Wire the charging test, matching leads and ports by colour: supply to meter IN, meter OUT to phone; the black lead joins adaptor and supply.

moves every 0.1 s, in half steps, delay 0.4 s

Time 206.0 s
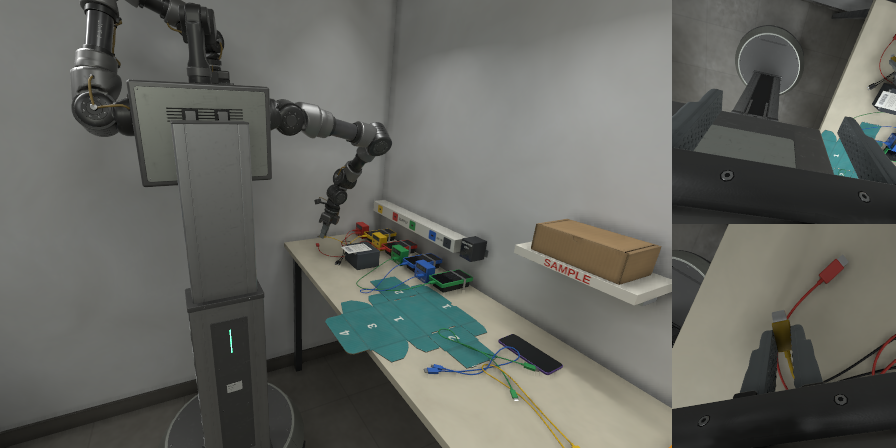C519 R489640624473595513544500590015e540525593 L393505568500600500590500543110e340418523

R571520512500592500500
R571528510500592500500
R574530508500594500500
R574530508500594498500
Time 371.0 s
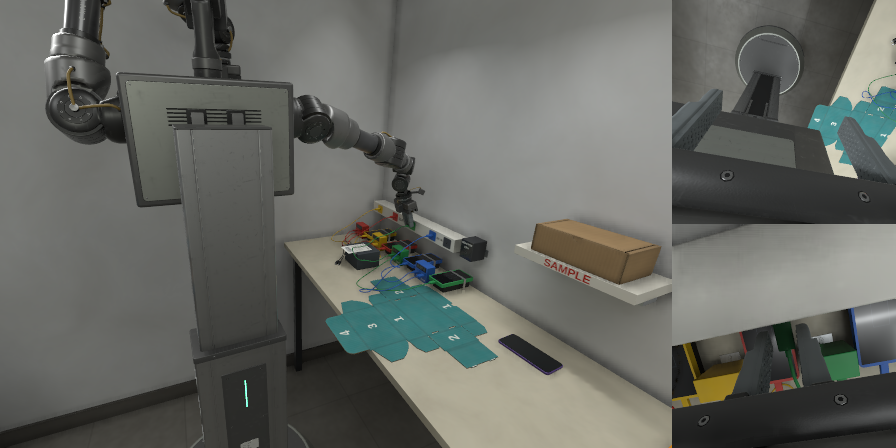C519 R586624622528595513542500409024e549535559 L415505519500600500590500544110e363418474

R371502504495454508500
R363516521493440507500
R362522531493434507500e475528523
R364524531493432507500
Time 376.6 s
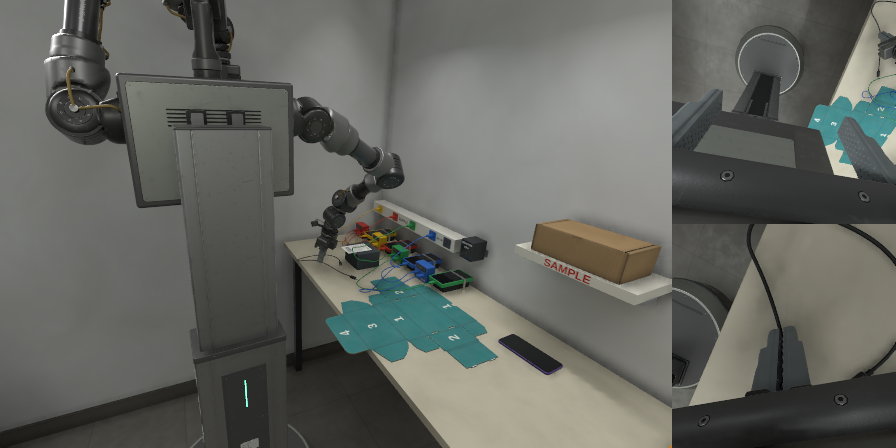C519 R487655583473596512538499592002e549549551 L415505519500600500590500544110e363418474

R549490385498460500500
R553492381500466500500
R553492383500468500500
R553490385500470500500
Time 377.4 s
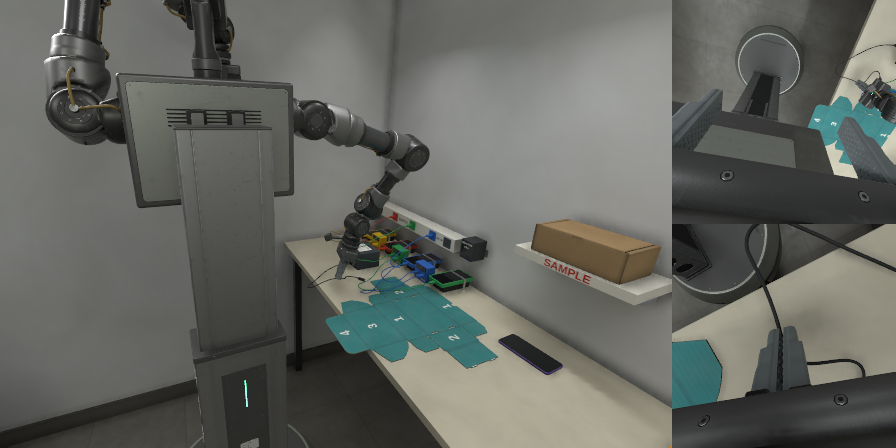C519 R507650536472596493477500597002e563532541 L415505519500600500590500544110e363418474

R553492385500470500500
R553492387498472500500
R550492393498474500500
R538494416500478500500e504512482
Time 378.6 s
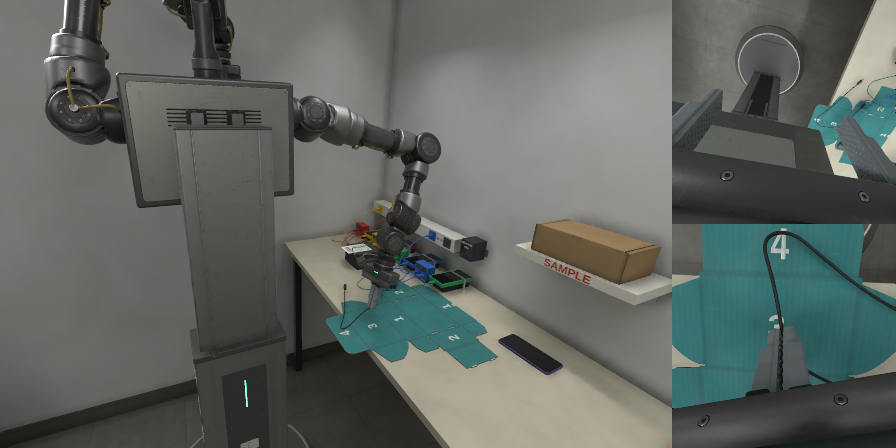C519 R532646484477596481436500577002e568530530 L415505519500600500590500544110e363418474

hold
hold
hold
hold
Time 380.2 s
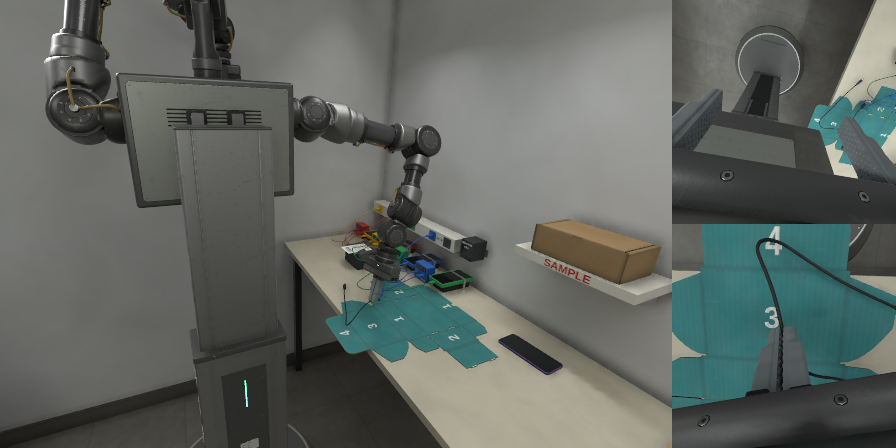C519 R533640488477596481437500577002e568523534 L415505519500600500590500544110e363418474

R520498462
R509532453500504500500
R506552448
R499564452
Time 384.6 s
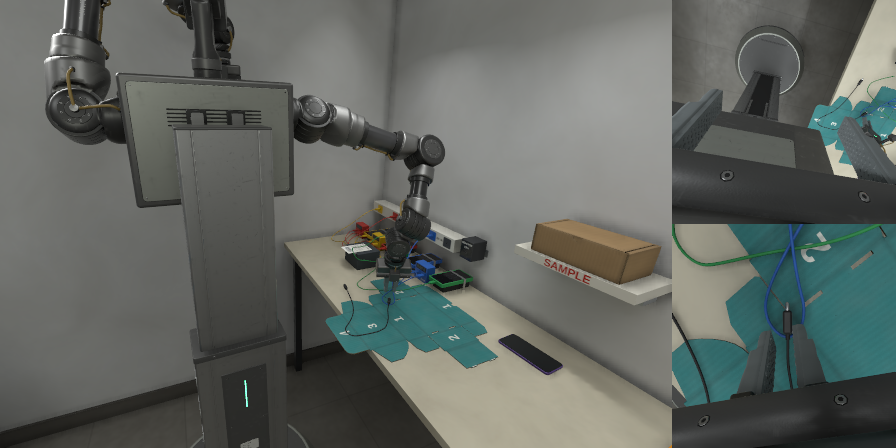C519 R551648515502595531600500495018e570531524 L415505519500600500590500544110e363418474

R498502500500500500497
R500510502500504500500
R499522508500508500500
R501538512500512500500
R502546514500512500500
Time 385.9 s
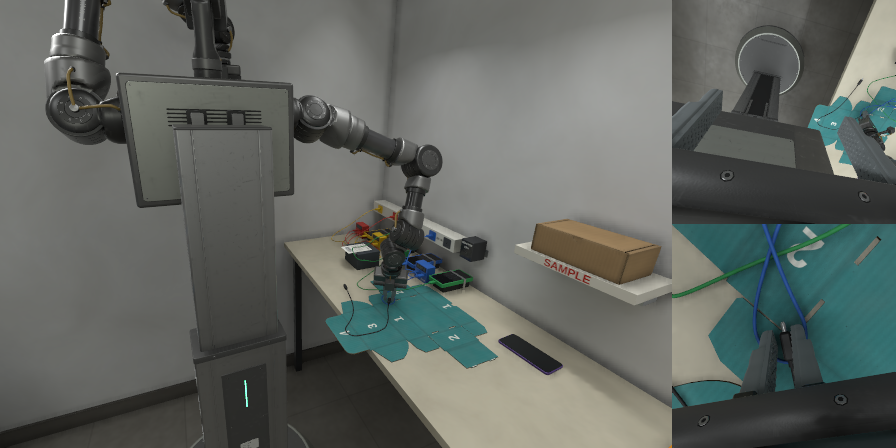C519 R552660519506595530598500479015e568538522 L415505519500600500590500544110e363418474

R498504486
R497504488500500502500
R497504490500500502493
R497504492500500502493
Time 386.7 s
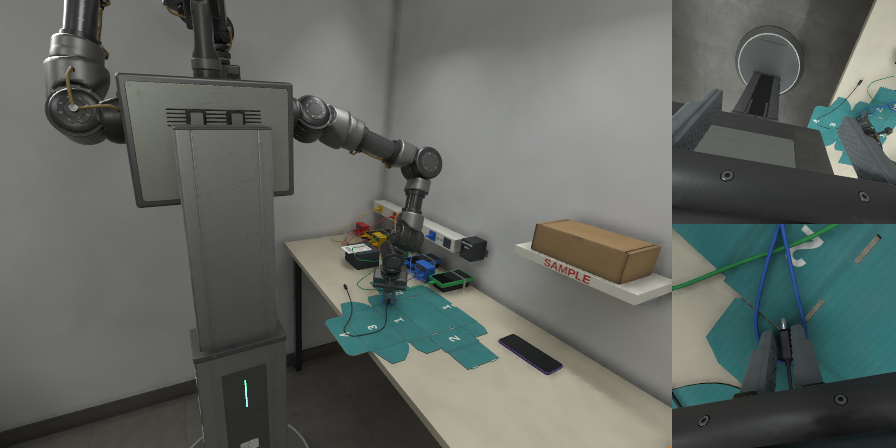C519 R551660517507595531598500479015e568540521 L415505519500600500590500544110e363418474

hold
hold
R497504494500500500510
R497504494500500500506
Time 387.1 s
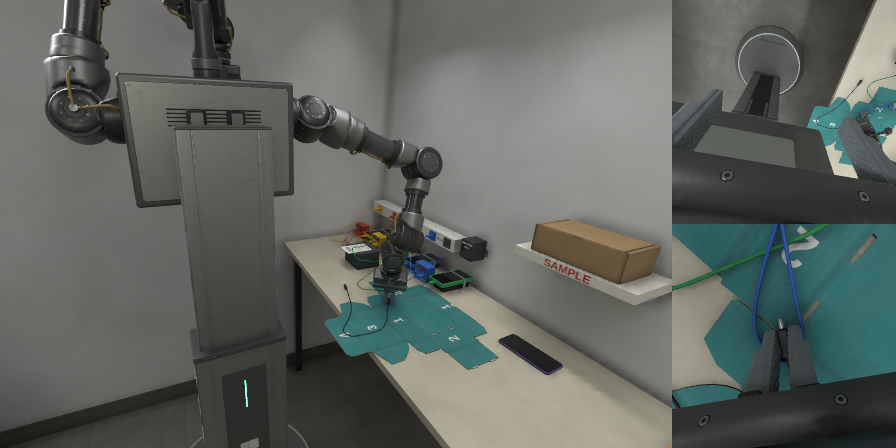C519 R551660517507595531598500479010e568540521 L415505519500600500590500544110e363418474

hold
R499504494
hold
R499504492
R497504490
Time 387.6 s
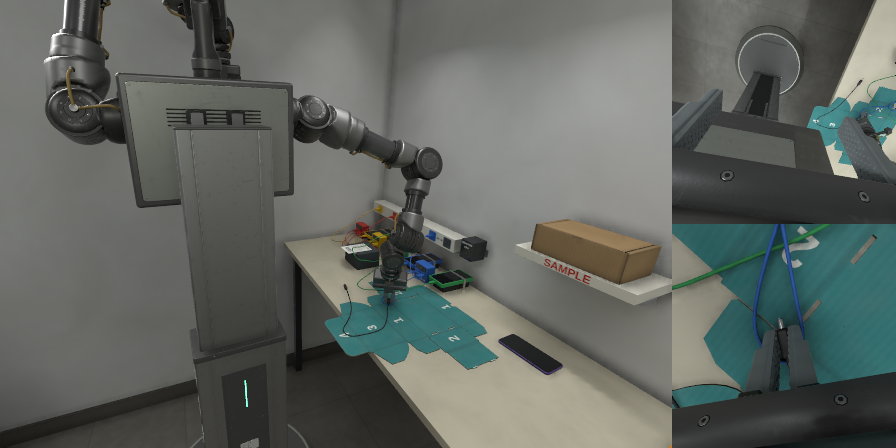C519 R551660517507595531598499479012e568540520 L415505519500600500590500544110e363418474

R497504488
R498504486498500502492
R497504488498500502492
R497504490498500502495
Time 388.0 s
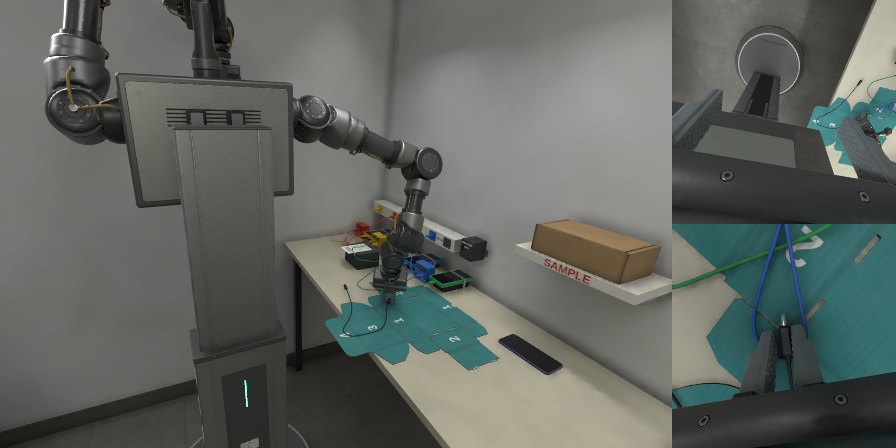C519 R551660517507595531598499479016e568540520 L415505519500600500590500544110e363418474

R497504492498500502495
R497504492498500502495
hold
hold
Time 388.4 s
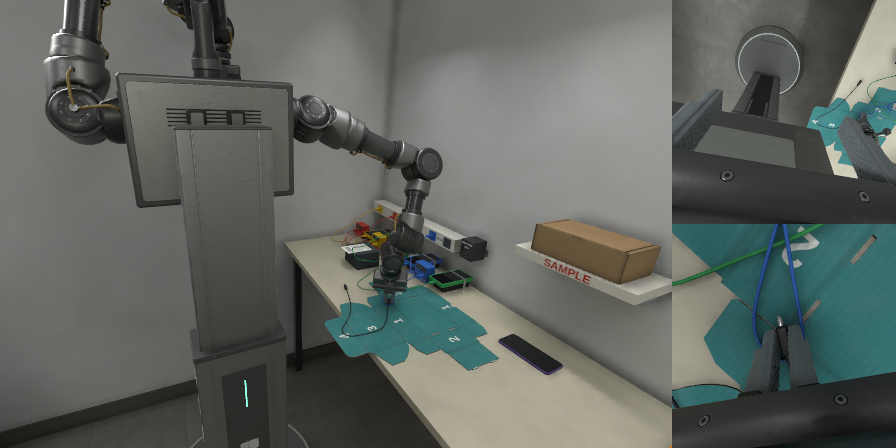C519 R551660516507595531598499479010e568540520 L415505519500600500590500544110e363418474

hold
R496486498498502504500
R497468508498506504500
R500446538498512502500
R499436564498516500500
R498444570500518500500
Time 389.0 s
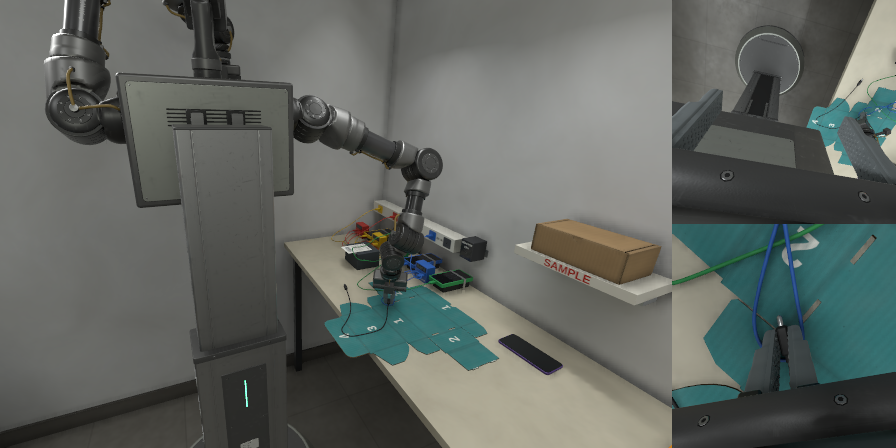C519 R551660516507595531598499479010e568540520 L415505519500600500590500544110e363418474

R498462556500514500500
R501482530500508500500
R501494512
hold
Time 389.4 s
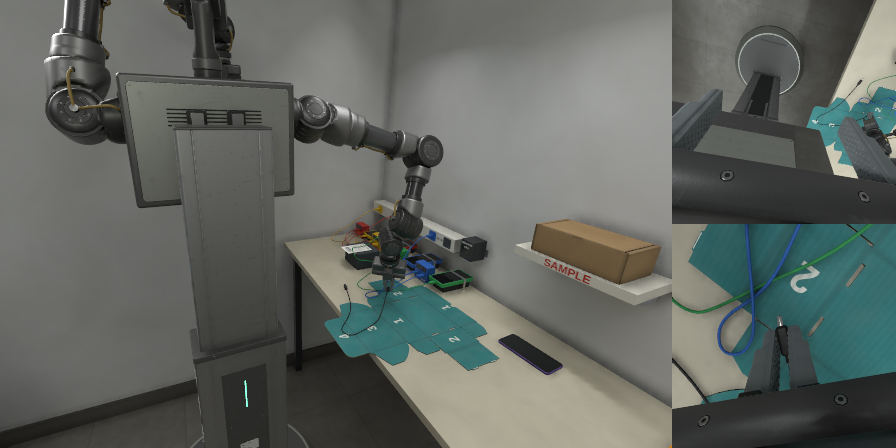C519 R551650524509595529596500471010e569531527 L416505519500600500590500544110e363418474

hold
hold
hold
B497500500
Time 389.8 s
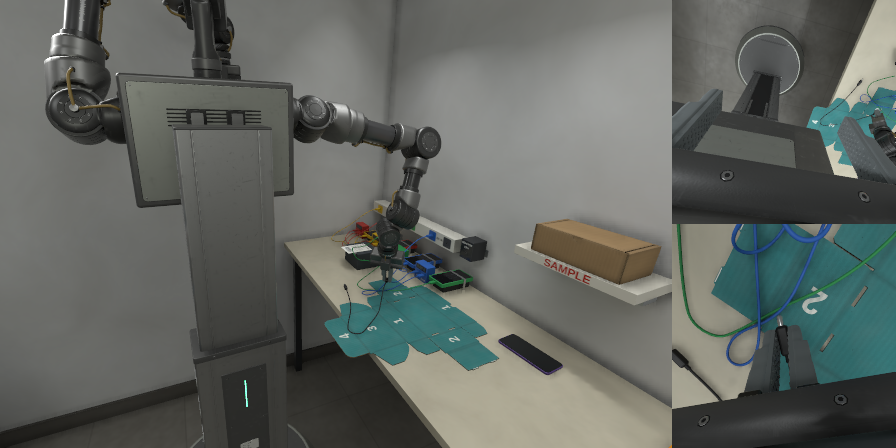C519 R551646530510595529594500466010e569525532 L415505519500600500590500544110e363418474

B486500498
B471500496
B457500493
B448500492
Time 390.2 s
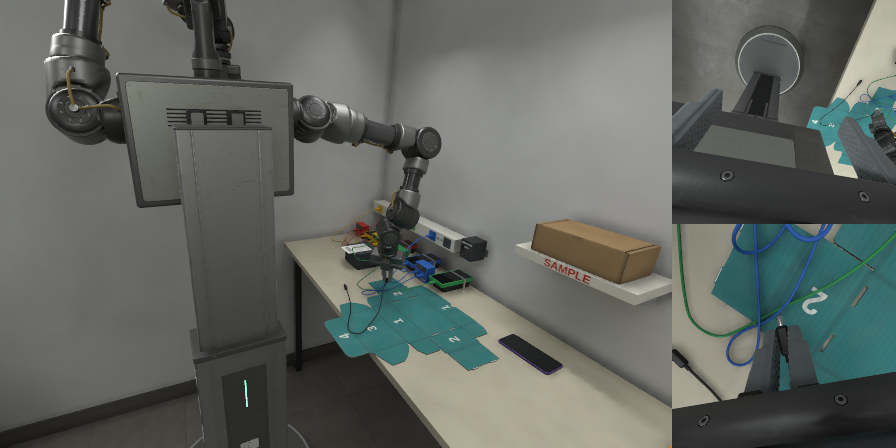C519 R551646530510595529594500466010e569525532 L415505519500600500590500544110e363418474

B444501491
B447501492
B457500494
B472500498
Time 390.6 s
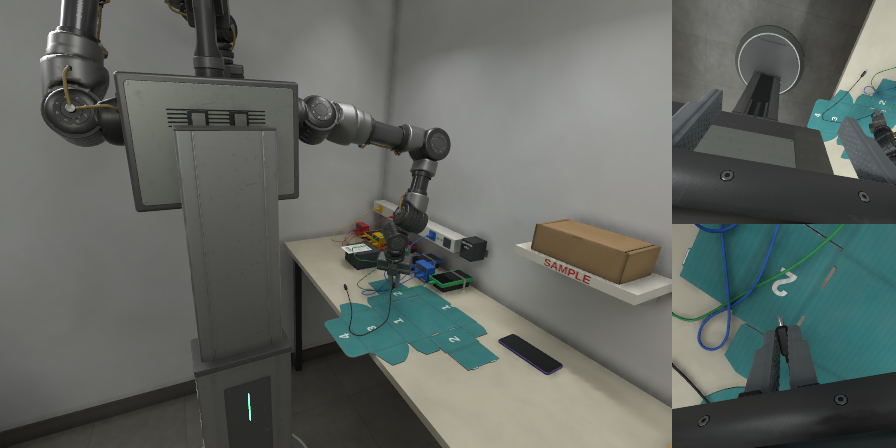C519 R557646517511595528594500465010e574525522 L421505509500600499590500543110e368418465

B488500499
hold
hold
hold
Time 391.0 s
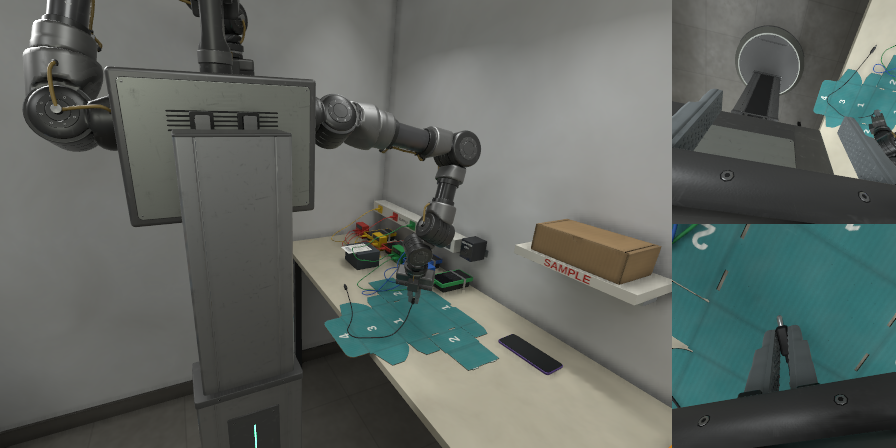C519 R568646494511595529593501463010e585525499 L433504487500600501591500541110e378418447

hold
hold
hold
hold
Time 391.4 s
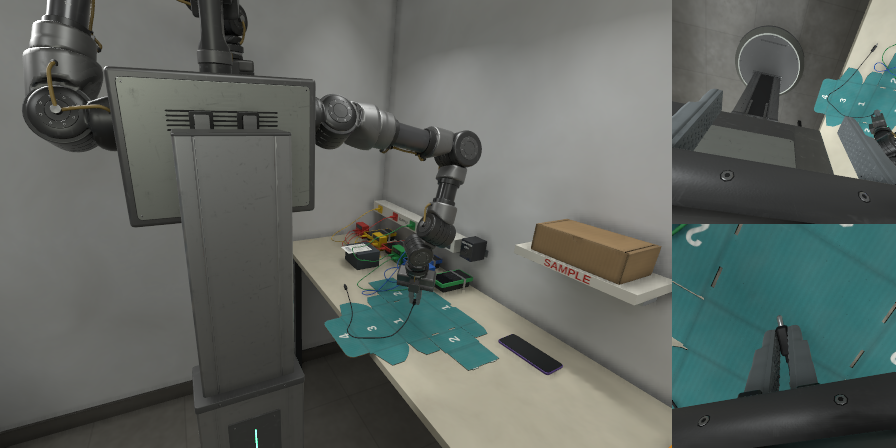C519 R568646494511595528593500463010e586525496 L432505489500600500591500541110e379418444

hold
hold
hold
R502494516500504500500
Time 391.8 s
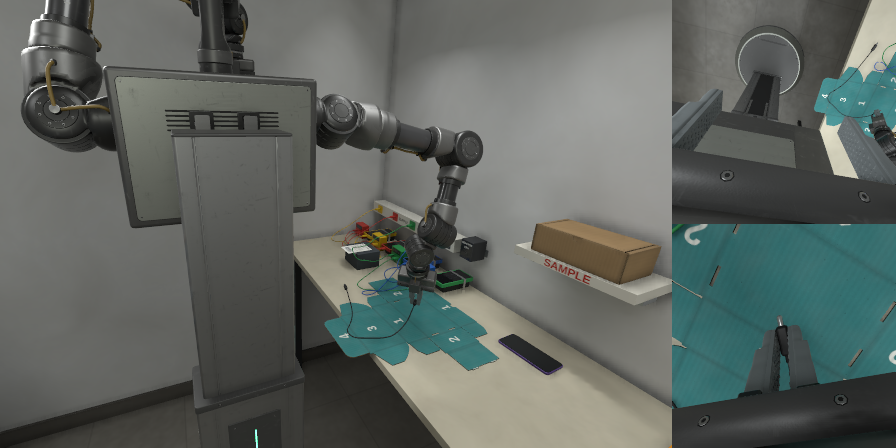C519 R568646493511595529593500463010e586525496 L433505487500600500591500541110e379418444

R503490543502508500500
R505482581502514498500
R506474611502520498500
R508468630502524498500
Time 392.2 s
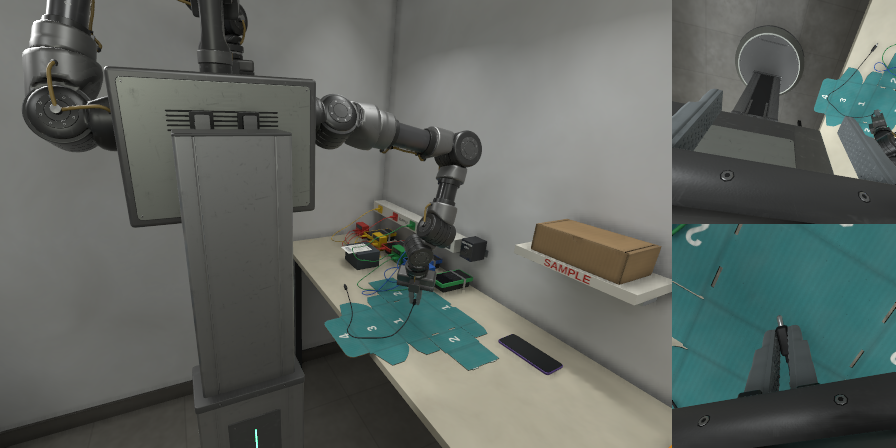C519 R568646494511595528593500463010e586525496 L433505488500600500591500541110e379418444

R511464634502526498500
R523460633502528498500
R534454625502530498500
R545448620500532500500
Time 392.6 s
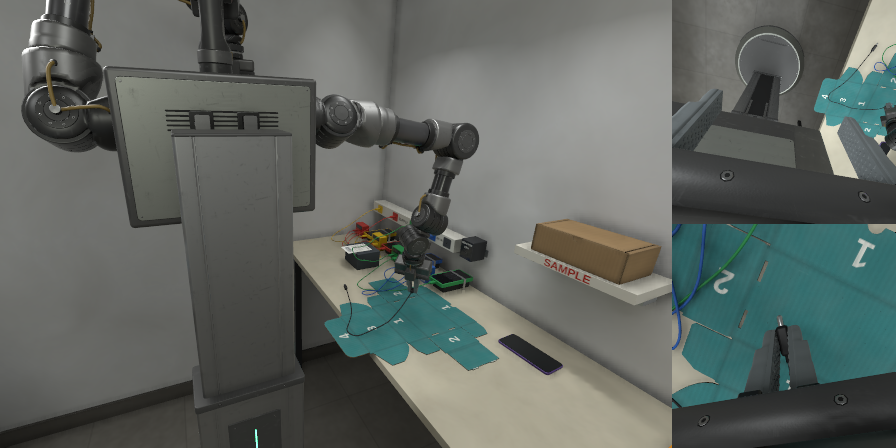C519 R569643510515595528589500453010e585519501 L433505488500600500591500541110e379418444

R551446616498534500500
R562450610498536500500
R571456600498538500500
R587466586500538500500
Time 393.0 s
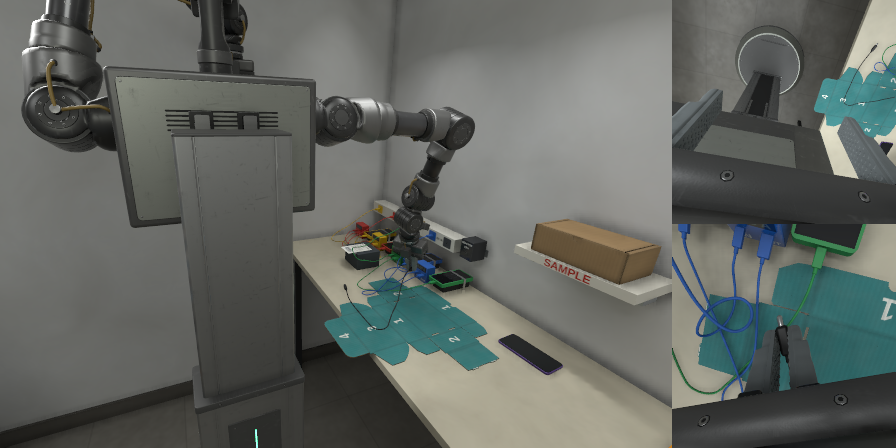C519 R574635536521594527578501437010e583510507 L433505488500600500591500541110e379418444

R597476573500540500500
R583486551500534500500
R557492532500524500500
R528496515
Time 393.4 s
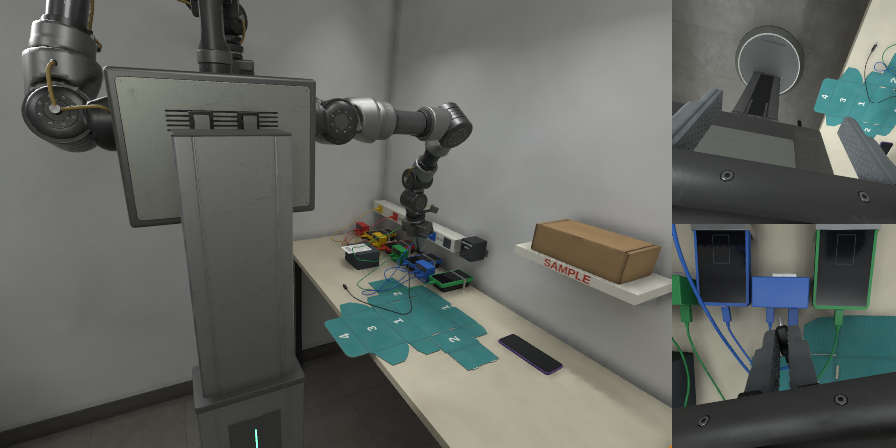C519 R586625558526595520560500420010e582509509 L432505488500600500591500541110e379418444

R511498505
R500498500500500500500
hold
hold
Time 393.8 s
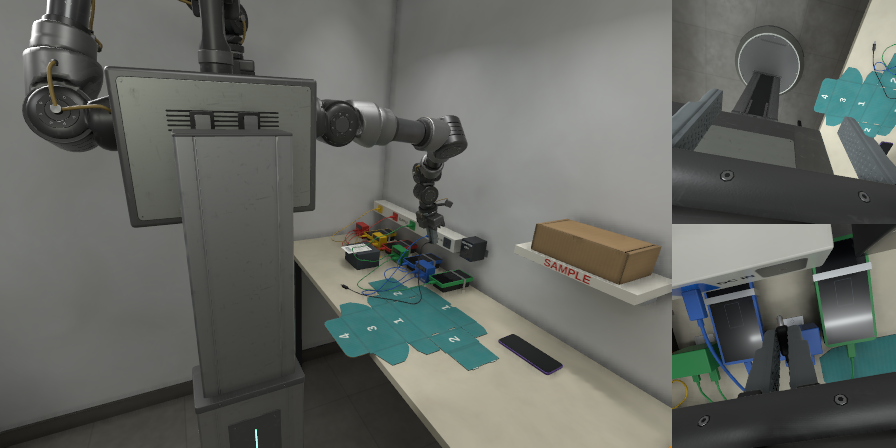C519 R601623568529595514542500409010e581517510 L433505488500600500591500541110e379418444

R502502500
R508504501
R516506500
R528508499
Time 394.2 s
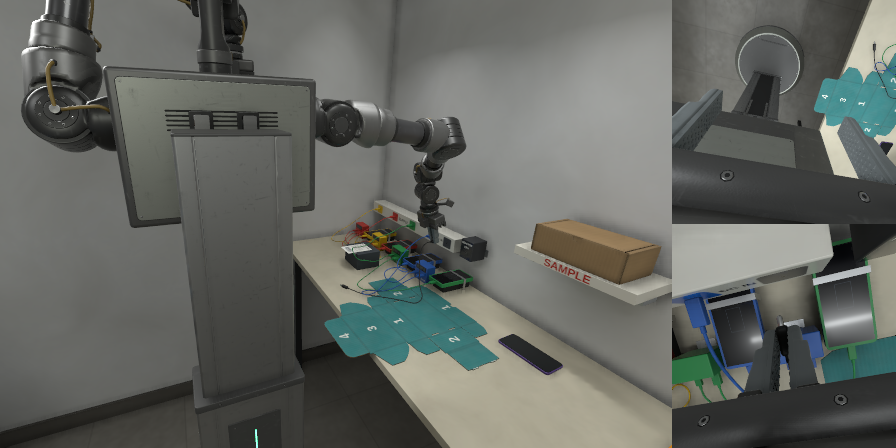C519 R601622568529595514542501409010e581518510 L432505487500600500591500541110e379418444

R536510500
R536510504500500498500
R529506507
R523502509
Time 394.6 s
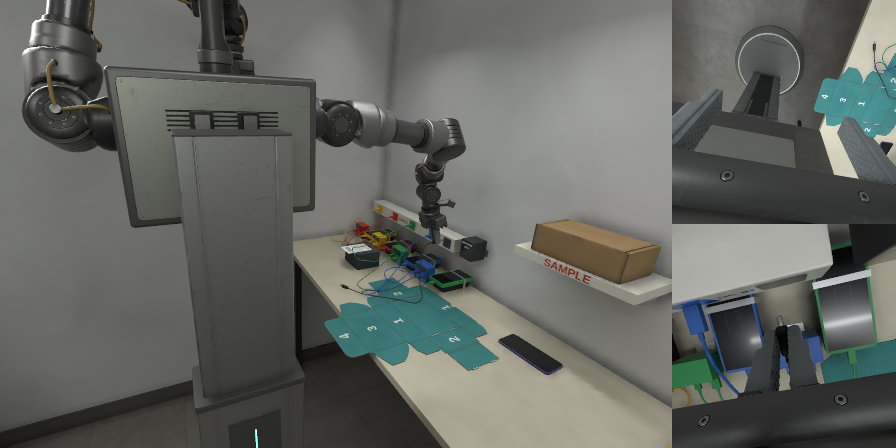C519 R603623568529595514542500409010e581519510 L433505488500600500591500541110e379418444

R519500508500500498500
R517500508
R519500510503500494500
hold
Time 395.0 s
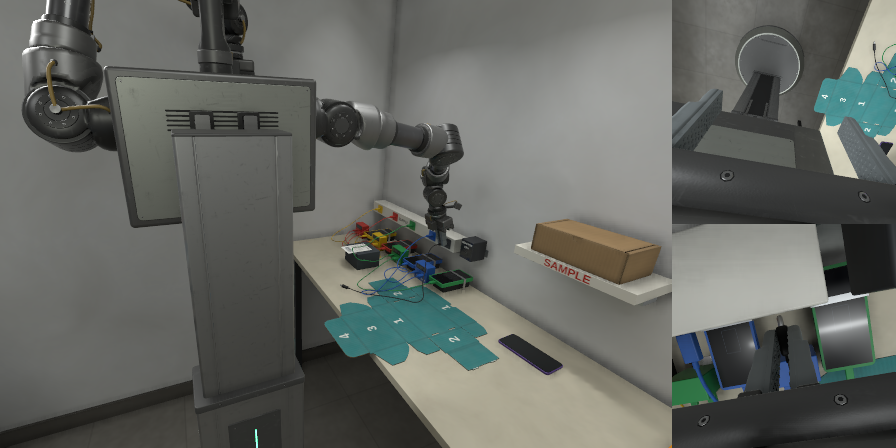C519 R610625569529595514542500409010e580523510 L433505488500600500591500541110e379418444

hold
hold
hold
R515502508
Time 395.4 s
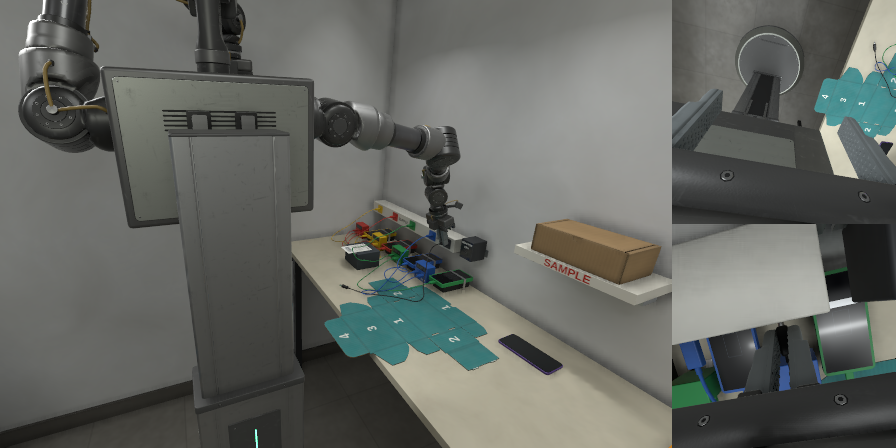C519 R611625569530595514542500409010e579525511 L432505487500600500591500541110e379418444

R517502508
R521502510
R523504511
R523502511
R525504511
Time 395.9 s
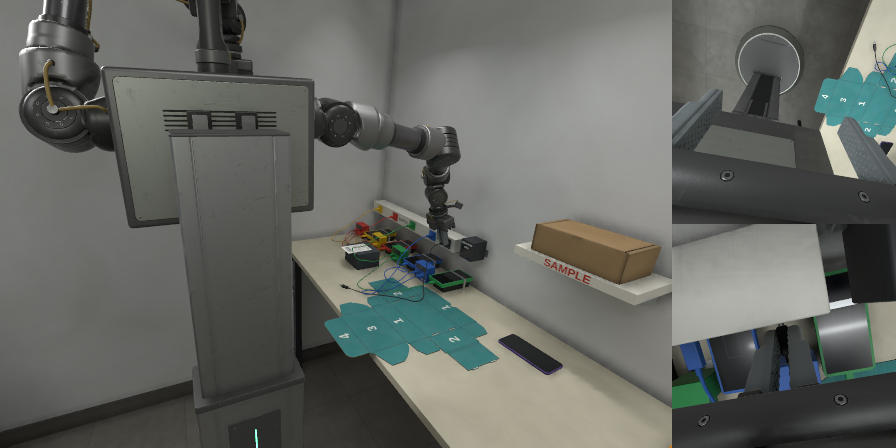C519 R611625570530594514542500409010e579525511 L432505487500600500591500541110e379418444

R525504511503500494500
hold
hold
hold
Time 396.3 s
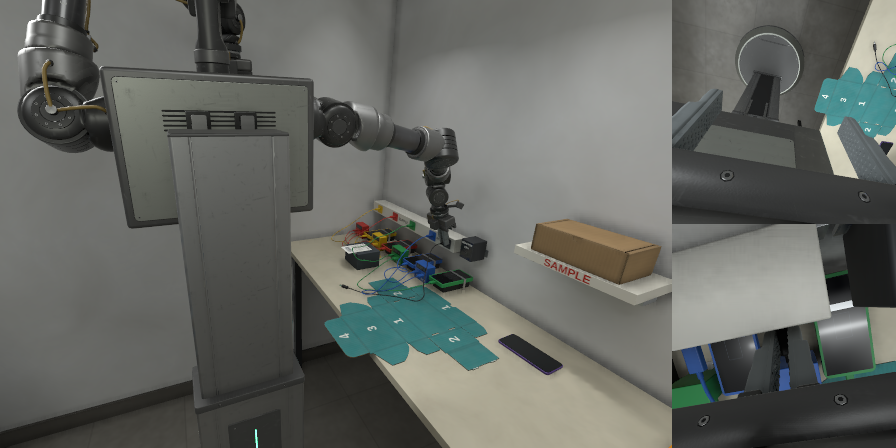C519 R612625570529595513542500409010e579526511 L431505487500600500591500541110e379418444

hold
R519502510502500496500
R515502508
R511502505502500498500
hold
R517502508
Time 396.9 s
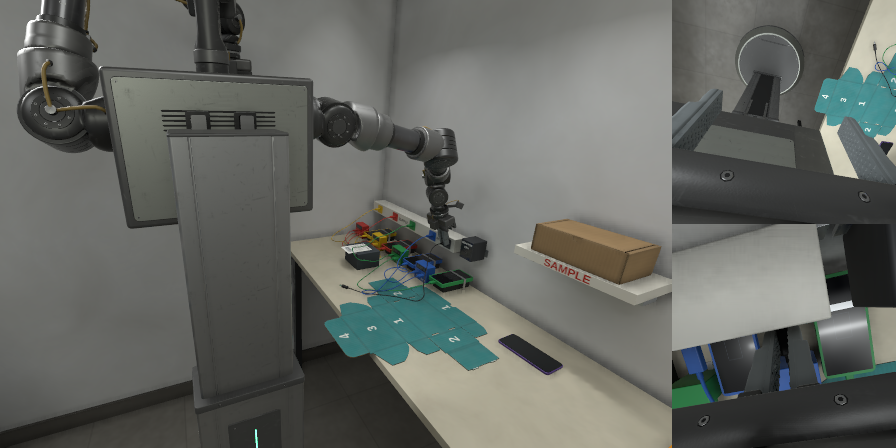C519 R612625570530595513542500409010e579527511 L431505487500600500591500541110e379418444

R523504511503500494500
R529504511
R531504513503500492500
R533504514
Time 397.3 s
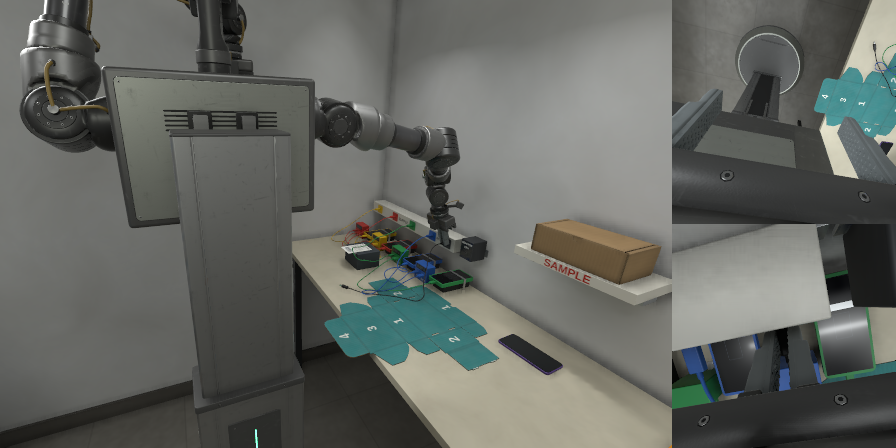C519 R612625570529595513542500409010e579525511 L432505487500600500591500541110e379418444

hold
hold
R529504513
R523502511502500496500
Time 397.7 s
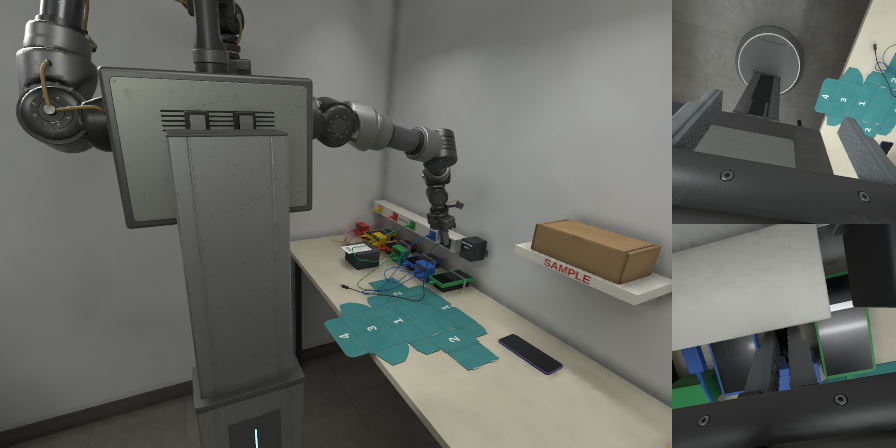C519 R612625570530595513542499409010e578527511 L431505487500600500591499541110e379418444

R515502508502500498500
R506502503502500500500
R502502500
R498502498500500500500
R498502498
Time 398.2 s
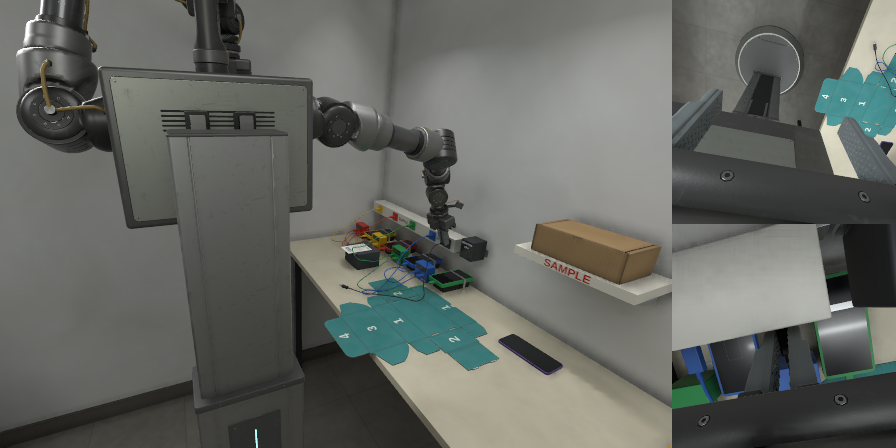C519 R612625570530595513542499409010e579527511 L431505487500600500591500541110e379418444

hold
hold
R498502498500500502510
R498502498500500502509
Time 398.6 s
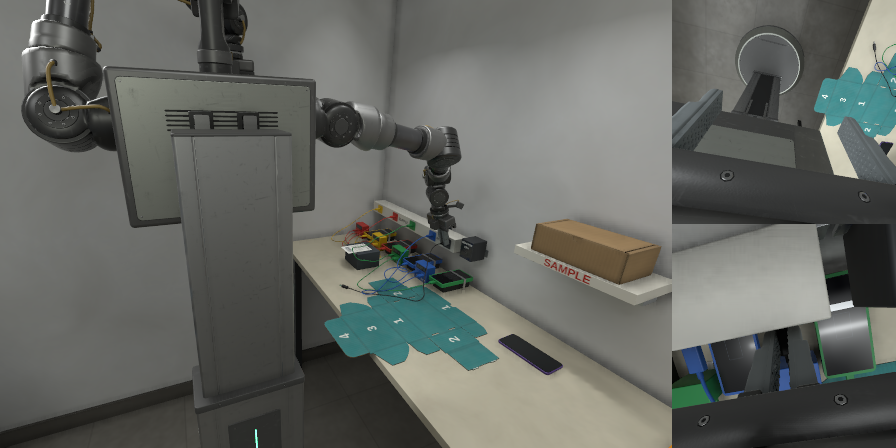C519 R612625570529595514542500409010e580525511 L433505488500600500591500541110e379418444

hold
hold
R494490497
R487476494
R463464486500496500500
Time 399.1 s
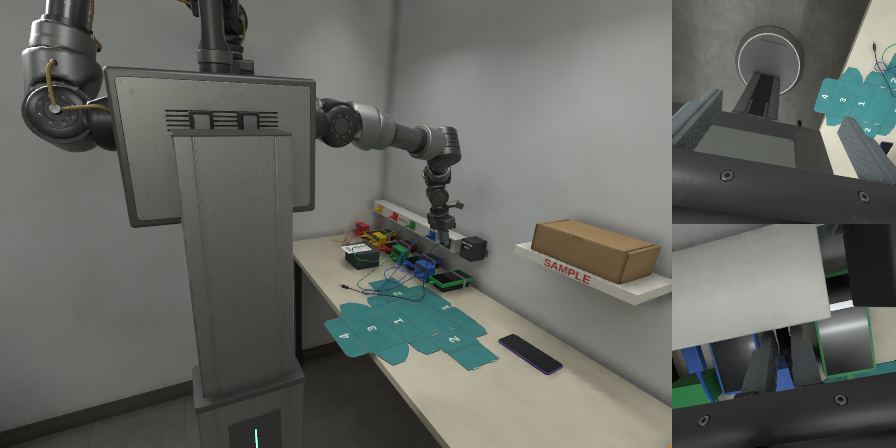C519 R612625570529595514542500409019e580525511 L433505488500600500591500541110e379418444

R431460472500492500500
R398474460500474500500
R372498458500450500500
R358520458498428502500
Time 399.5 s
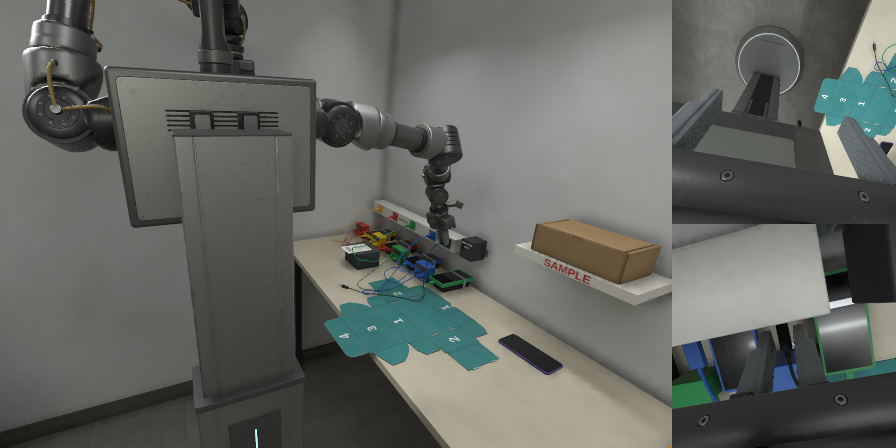C519 R611623570529595514542500409019e580522510 L433505488500600500591500541110e379418444

R355530462498412502500
R353532466498404502500
R353528466500400502500
R353532464500400502500
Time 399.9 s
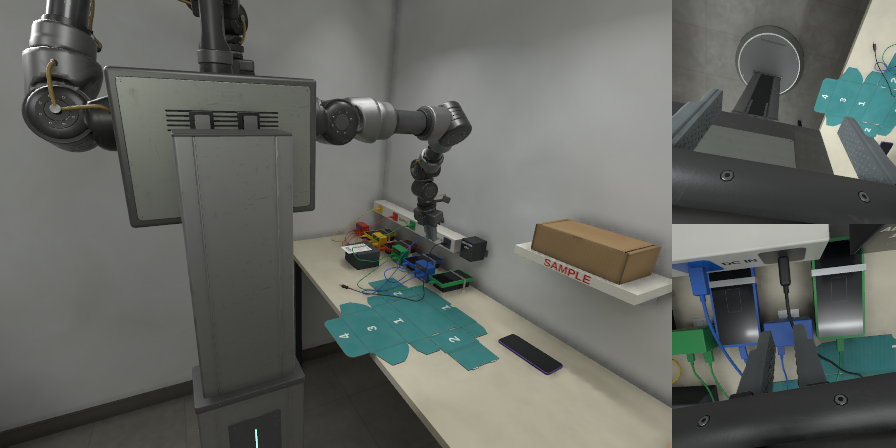C519 R593619563527595519557500418019e582506509 L433505487500600500591500541110e379418444

R357542464500400502500
R359558464500400502500
R363568465500400500500
R367572463500402500500
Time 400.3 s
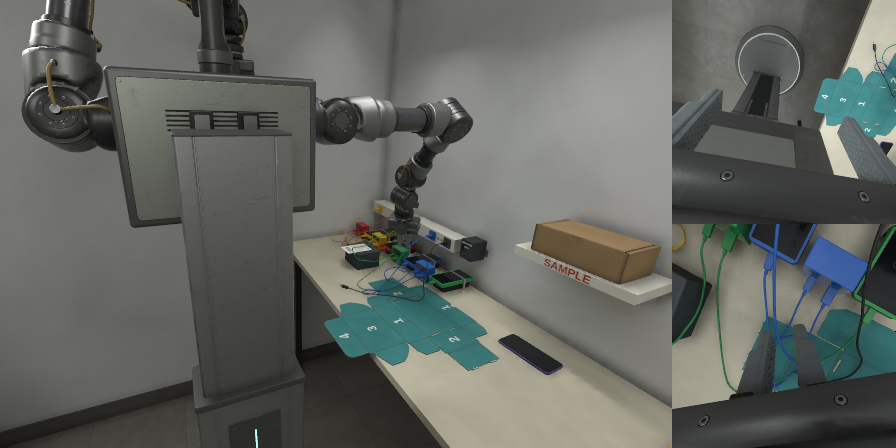C519 R565624556511595529594499466019e582506509 L433505488500600500591500541110e379418444

R373570464500404500500
R393560468500418500500
R418546475500438500500
R451526485500464500500
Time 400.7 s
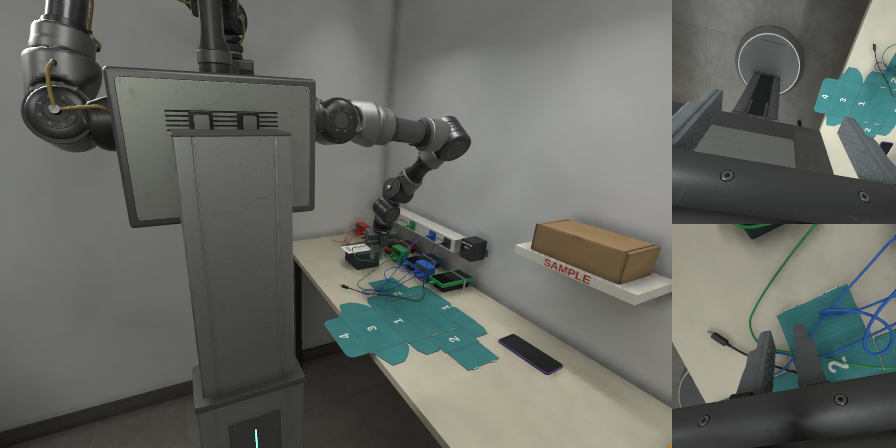C519 R537634548490595529594500533019e582521507 L432505487500600500591500541110e379418444

R479512492498482500500
hold
R502500500500500500500
hold
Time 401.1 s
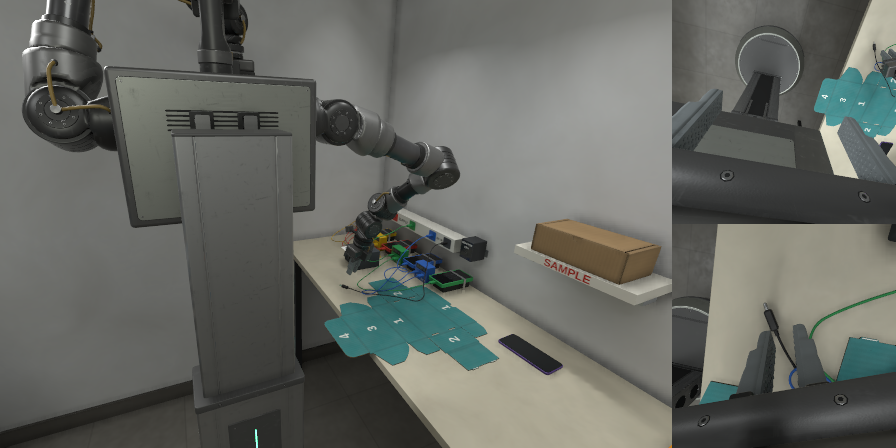C519 R516646542476595520563500577019e577540506 L433505488500600500591500541110e379418444

hold
hold
hold
R500512498
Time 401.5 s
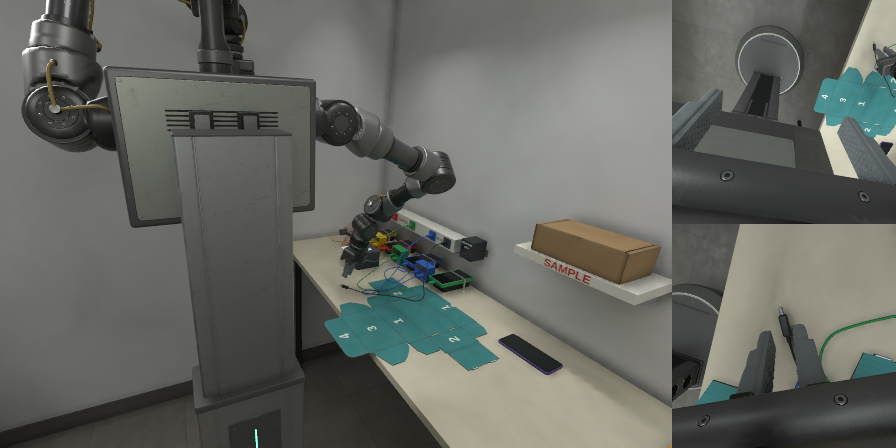C519 R514648541474595517557500582019e576543506 L433505488500600500591500541110e379418444

R498526498500498500500
R496542498500494500500
R494550501500494500500
R496548502
R498538500
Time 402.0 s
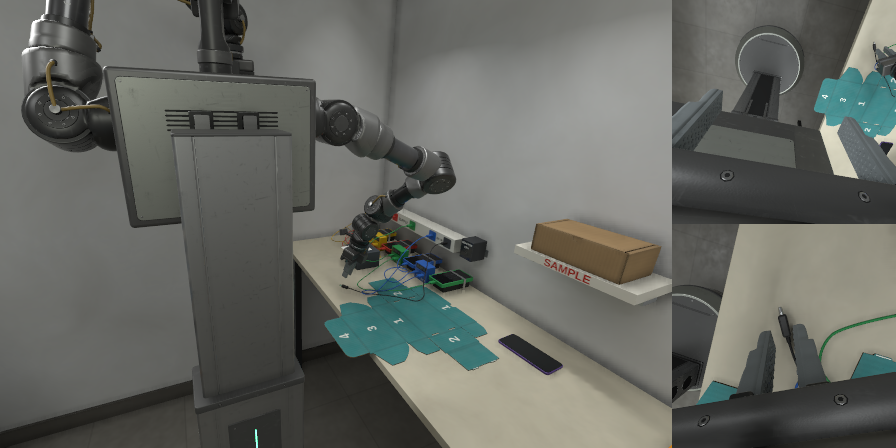C519 R514648541475595518557500582019e576543506 L432505488500600500591500541110e379418444

R500526500
R500516498
hold
hold
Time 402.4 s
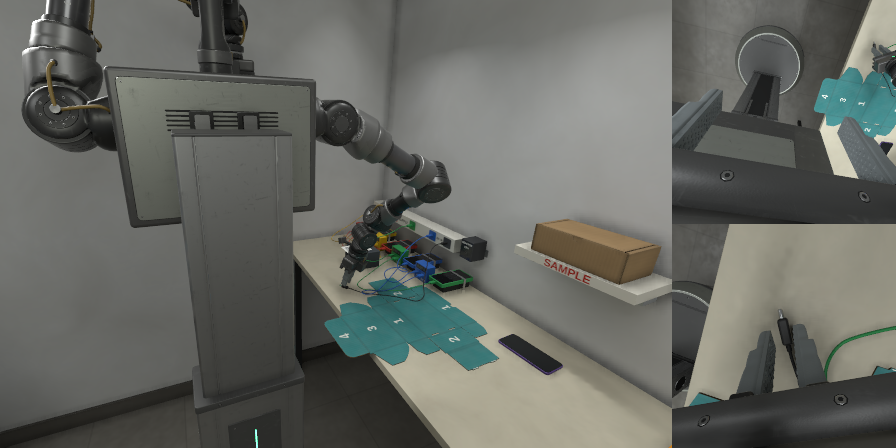C519 R513657541474595517555500584019e573550505 L433505488500600500591500541110e379418444

hold
R498502500500498500481
hold
hold
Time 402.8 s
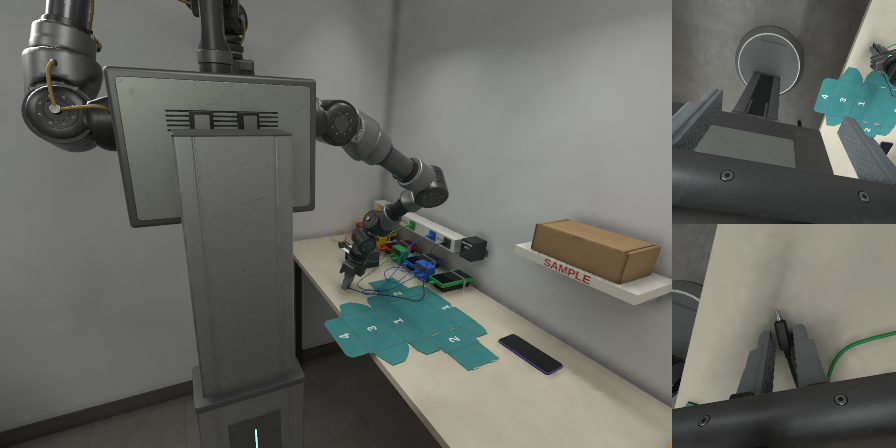C519 R513661541474595517555500584019e572553504 L433505487500600500591500541110e379418444

hold
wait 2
R505494492500510498500
R512484479498522498500
R528478451496546496500e526468483
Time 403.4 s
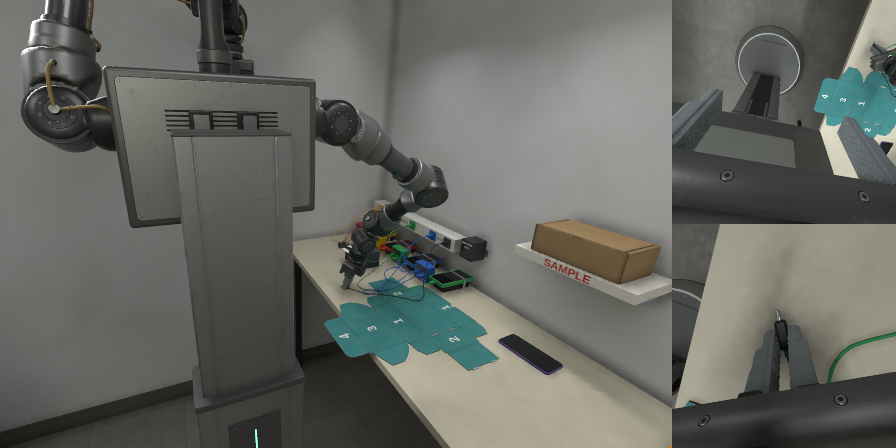C519 R513661541474595516554500584010e571553504 L432505487500600500591500541110e379418444

R543476424495570493500
R553478403493588493500
R560480398491596495500
R572482417494598497500
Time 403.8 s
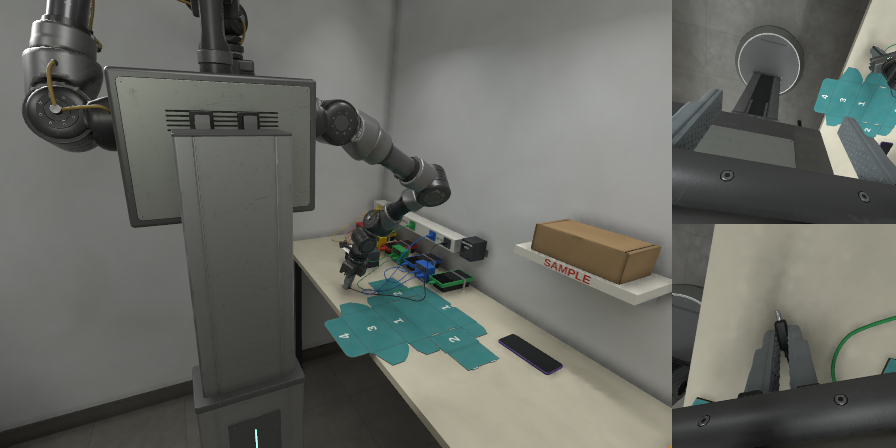C519 R514659538477596518562500579010e573552503 L433505488500600500591500541110e379418444

R585482445498600500500
R604480485506600499500
R619478517512600497500
R631476539517598494500
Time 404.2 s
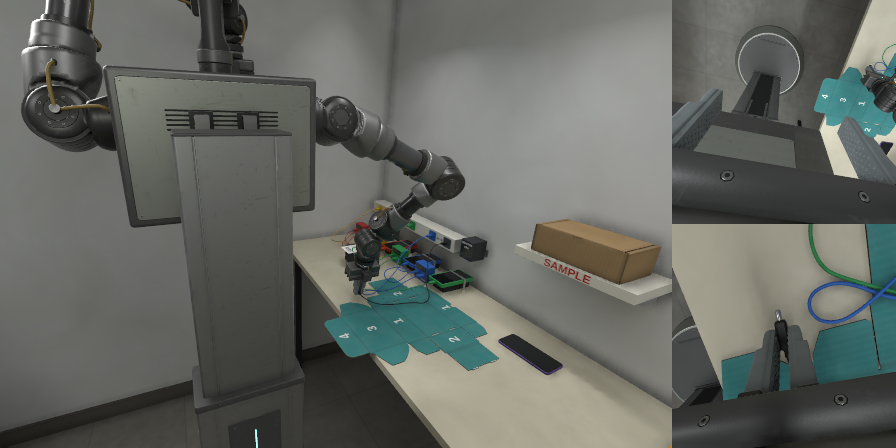C519 R525655520493597522595500530010e579545497 L433505487500600500591500541110e379418445

R630476541517594490500
R607478534513574491500
R580482525509554493500
R564484519505540494500
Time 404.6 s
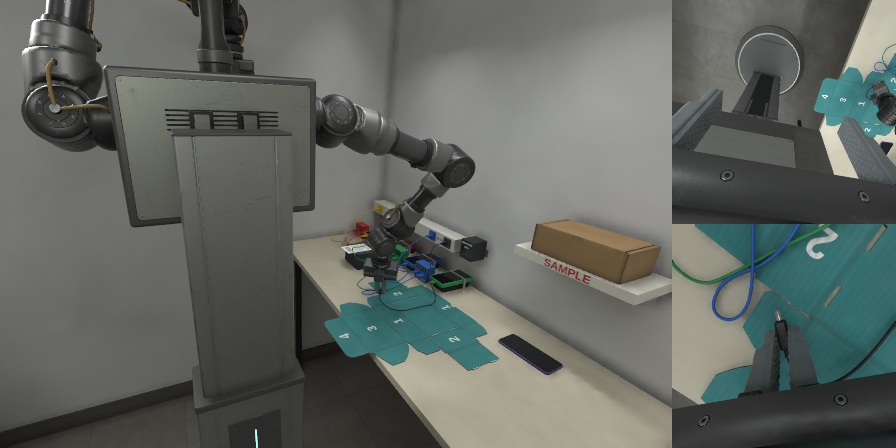C519 R546651518510596525593500463010e583535496 L433505488500600500591500541110e379418445

R558486519505536494500
R550486518502526496500e502486504
R539486514500514500500e504482500
R531488511
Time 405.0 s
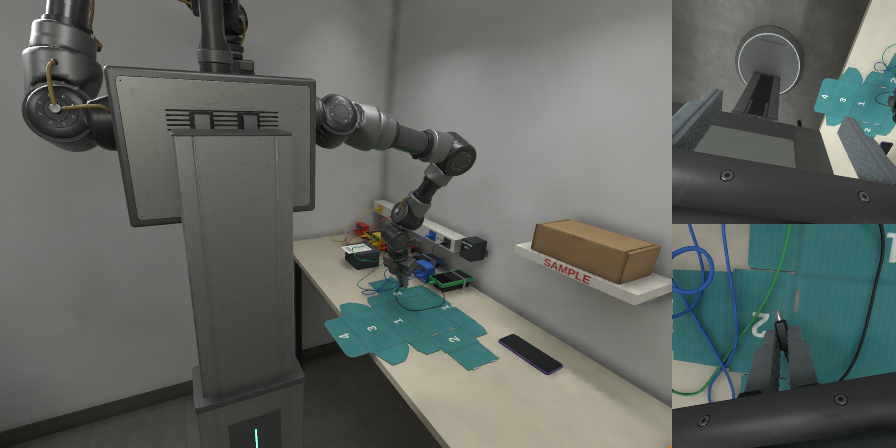C519 R566647525527593524566500425010e584527499 L433505488500600500591500541110e379418445

R527488511498500502500
R525488511
R525488511498498502500e499480510
R525488511e501478506
